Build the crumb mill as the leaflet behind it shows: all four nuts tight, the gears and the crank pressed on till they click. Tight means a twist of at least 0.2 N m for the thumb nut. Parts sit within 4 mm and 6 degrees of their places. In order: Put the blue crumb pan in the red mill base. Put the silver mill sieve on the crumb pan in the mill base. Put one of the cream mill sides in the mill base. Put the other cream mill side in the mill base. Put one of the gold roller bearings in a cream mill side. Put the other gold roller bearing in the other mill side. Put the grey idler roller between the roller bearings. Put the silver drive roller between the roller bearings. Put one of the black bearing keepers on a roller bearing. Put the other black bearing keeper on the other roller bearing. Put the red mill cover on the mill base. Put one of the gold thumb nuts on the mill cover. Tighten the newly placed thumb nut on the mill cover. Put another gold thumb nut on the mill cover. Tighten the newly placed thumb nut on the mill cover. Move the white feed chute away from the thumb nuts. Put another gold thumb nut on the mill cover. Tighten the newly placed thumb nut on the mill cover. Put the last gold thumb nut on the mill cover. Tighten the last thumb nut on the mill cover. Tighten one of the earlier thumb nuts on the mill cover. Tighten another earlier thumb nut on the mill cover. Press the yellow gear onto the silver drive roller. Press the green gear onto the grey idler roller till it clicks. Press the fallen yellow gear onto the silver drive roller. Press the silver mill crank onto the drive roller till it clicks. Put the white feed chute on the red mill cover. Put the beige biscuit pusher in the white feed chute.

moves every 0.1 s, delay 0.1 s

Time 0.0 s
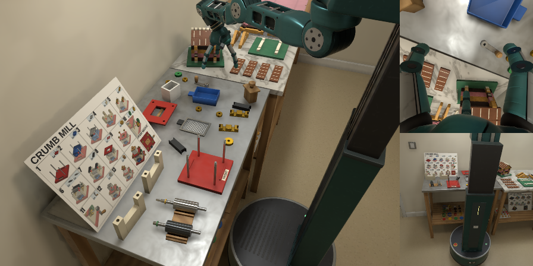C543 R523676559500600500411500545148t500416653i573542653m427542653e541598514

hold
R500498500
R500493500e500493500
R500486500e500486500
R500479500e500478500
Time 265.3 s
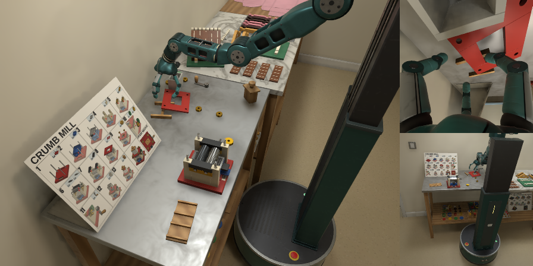C543 R460696521482592464554479418082t500451652i543525652m457525652e539631500

R500510500
R500505500
hold
hold
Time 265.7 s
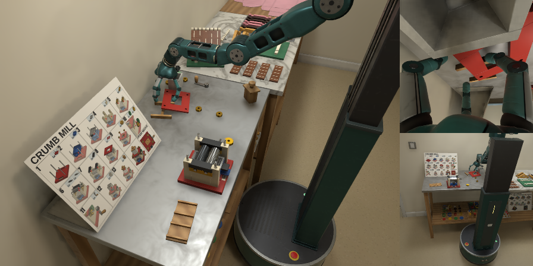C543 R460699521482592465554479418082t500451652i543525652m457525652e539631500

Rt500503500i498499500m502499500
Rt500505500i496497500m504498500
Rt500505500m504498500
Rt500505500i496497500m504498500
Rt500505500i496497500m504498500
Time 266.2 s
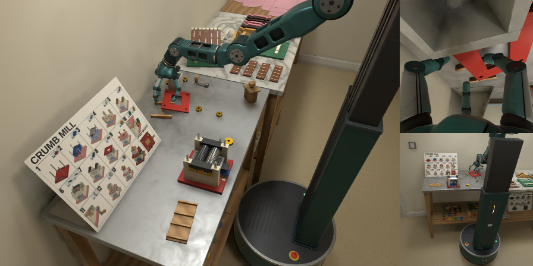C543 R460699521482592465554479418074t500455652i539523653m460523652e539631500

Rt500505500i496497500m504498500
Rt500505500i501500500m504498500
Rt500505500m504498500
Rt500505500i501501500m504498500
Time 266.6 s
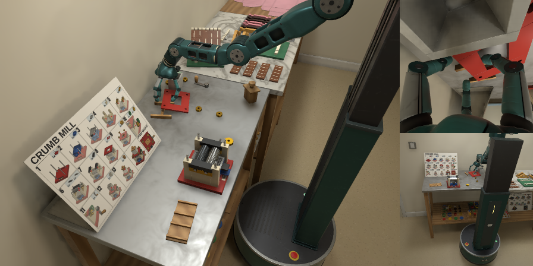C543 R460699521482592465554479418065t500462653i538522653m465520652e539631500

Rt500505500m504498500
Rt500505500m504498500
Rt500505500m504498500
Rt500505500m504498500
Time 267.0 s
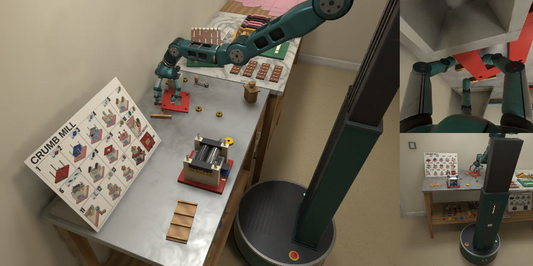C543 R460699521482592465554479418058t500468652i538522653m469518652e539631500

Rt500505500m504498500
Rt500505500m504498500
Rt500505500m504498500
Rt500505500m504498500
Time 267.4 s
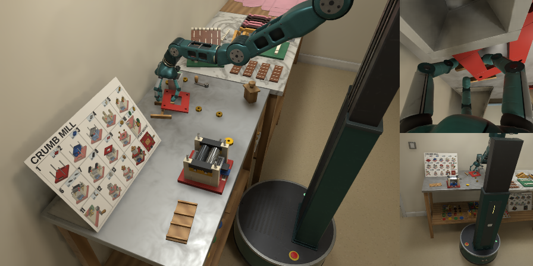C543 R460699521482592465554479418051t500474652i538522653m474515652e539631500

Rt500505500m504498500
Rt500505500m504498500
Rt500505500m504498500
Rt500505500m504498500
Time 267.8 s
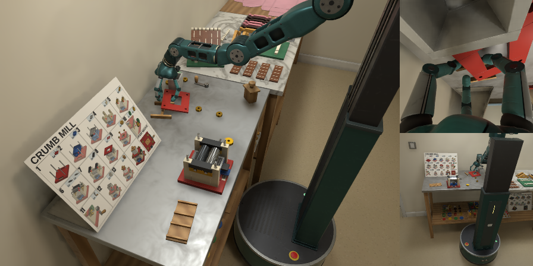C543 R460699521482592465554479418043t500481652i538522653m478513652e539631500

Rt500505500m504498500
Rt500505500m504498500
Rt500505500m504498500
Rt500506500m504498500
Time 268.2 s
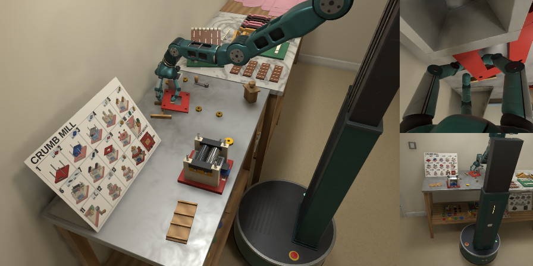C543 R460699521482592465554479418036t500486653i538522653m482510652e539631500

Rt500506500m504497500
Rt500507499m504497500
Rt500506499m505497500
Ri499500500m505497500
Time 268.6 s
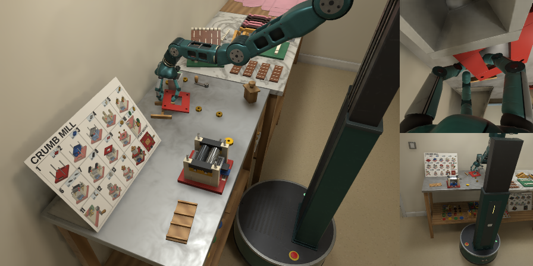C543 R460699521482592465554479418030t500492654i540523653m487507653e539631500

Rm505497500
Ri499500500m505497500
Rm505497500
Rt500507496i493496498m506496496
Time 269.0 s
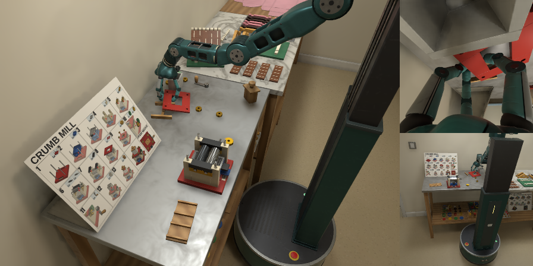C543 R460699521482592465554479418025t500493654i541523653m492504654e539631500

Rt500516491i481489495m516491488
Rt500523485i470483490m525485479
R500500500t500519488i476486493m521488484
Rt500518489i478487493m519489486
hold
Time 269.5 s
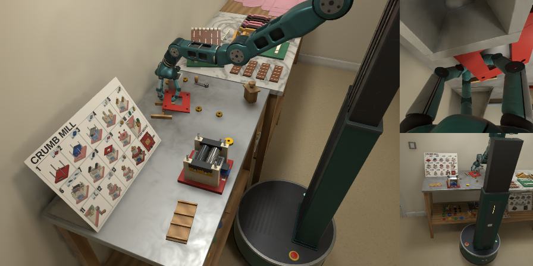C543 R460699521482592465554479418021t500495653i538522652m494503652e539631500

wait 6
R500499500
R500497500
R500496500
hold
R500498500t500519489i476486493m520488485
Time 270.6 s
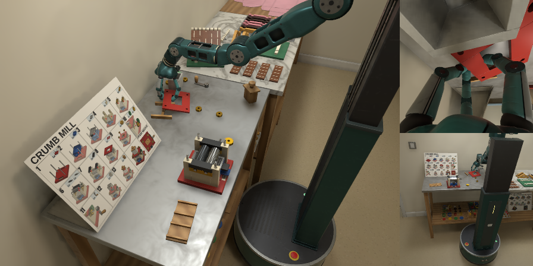C543 R460698521482592465554479418021t500495653i538522652m494503652e539631500

Rt500521487i473485491m523487482
Rt500523485i470483489m525486479
Rt500524484i469482488m526485478
R500494500e500494500
R500487500e500486500
R500479500e500481500
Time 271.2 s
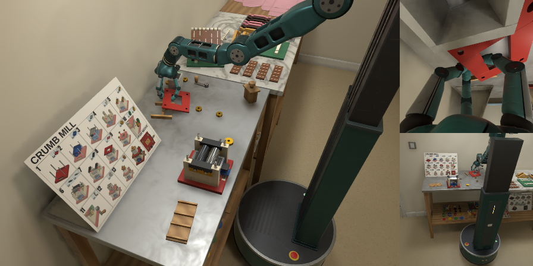C543 R459695521481592465554479418021t500495652i538522652m494503651e539629500

R501473500e501481500
R501475500e501481500
R501479500e500480500
R501481500e499479500
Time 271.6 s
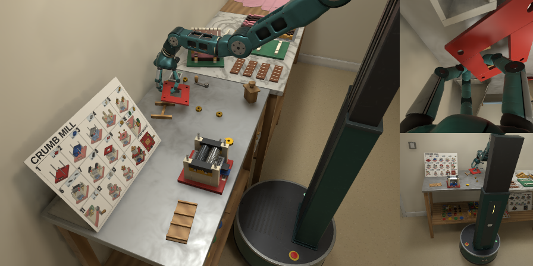C543 R460685521481592465554479418021t500495652i538522652m494503651e540621499

R500480500e499478500
R500481500e499478500
R500486500e498479501
hold
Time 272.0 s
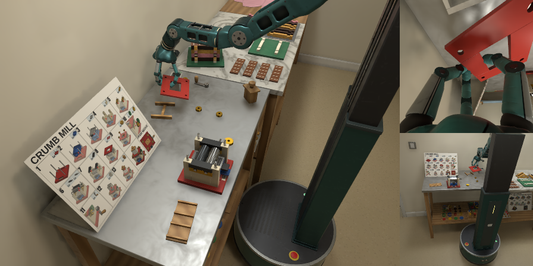C543 R460679521482592465554479418021t500495652i538522652m494503651e539612500

hold
hold
hold
hold
